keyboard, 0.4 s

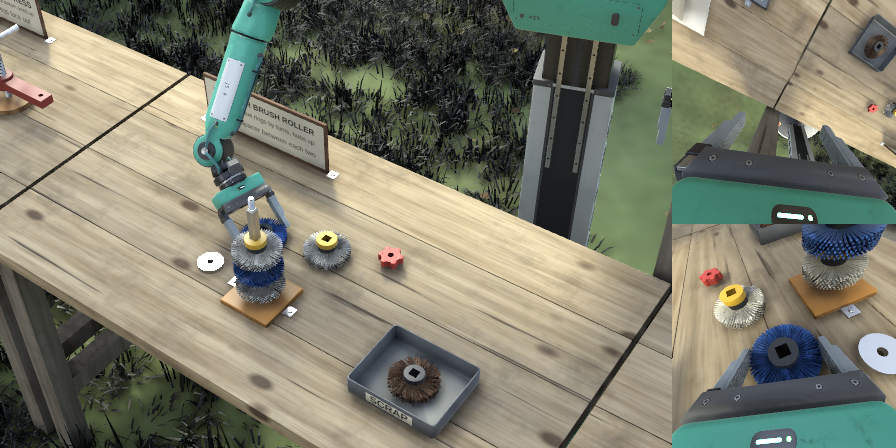R -198 1498 1584, 50 61 -62, -78 0 -62, 96. L 544 1032 1280, 0 100 0, -95 0 32, 110. Camera 1518, -2 68 73, 100 3 0

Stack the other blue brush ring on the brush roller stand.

R> r10 w1 x10
